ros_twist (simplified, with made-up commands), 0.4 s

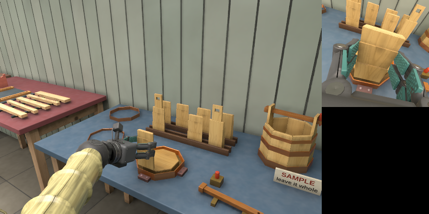R 629 -292 138, 87 34 -36, 36 -93 -1, 69. Camera 274 -903 563, 54 75 -37, 80 -59 -3

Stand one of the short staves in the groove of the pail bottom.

twist: {linear: {x: 0.001, y: 0.000, z: -0.005}, angular: {x: 0.00, y: 0.00, z: 0.00}}
gripper: {position: 0.065}
